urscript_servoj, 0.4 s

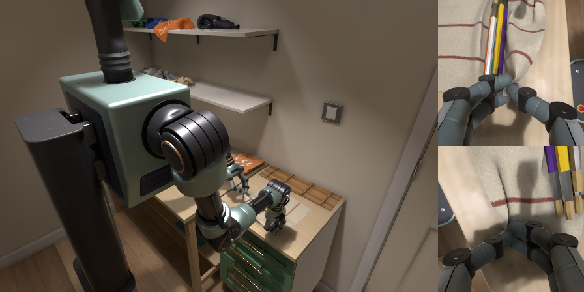R joints 9 -7 76 -3 -78 15, 496 -170 16, 13 7 -99, 96 -25 11, 0, tips 0 -4 142, 12 6 145, -12 6 145. L joints 20 -8 64 24 -79 -3, 539 44 68, 8 -53 -85, -99 1 -10, 0, tips 0 3 143, 12 -7 146, -12 -8 146. Torso joints 844. Base. Camera -160 -553 816, 60 65 -48, 72 -69 -3
servoj([0.1655, -0.1205, 1.3213, -0.0496, -1.3574, 0.2641]) # right
rq_move(255) # right
set_thumb([0.000, -0.004, 0.142]) # right
set_index([0.012, 0.006, 0.145]) # right
set_middle([-0.012, 0.006, 0.145]) # right
servoj([0.3502, -0.1450, 1.1253, 0.4241, -1.3756, -0.0555]) # left
rq_move(255) # left
set_thumb([0.000, 0.003, 0.143]) # left
set_index([0.012, -0.007, 0.146]) # left
set_middle([-0.012, -0.008, 0.146]) # left
set_torso([0.844])
set_base([0.000, 0.000, 0.0000])

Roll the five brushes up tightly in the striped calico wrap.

servoj([0.1693, -0.1117, 1.3407, -0.0216, -1.3827, 0.2518]) # right
set_thumb([0.000, 0.014, 0.131]) # right
set_index([0.012, -0.010, 0.137]) # right
set_middle([-0.012, -0.009, 0.137]) # right
set_thumb([0.000, -0.004, 0.140]) # left
set_index([0.012, -0.001, 0.142]) # left
set_middle([-0.012, -0.001, 0.143]) # left
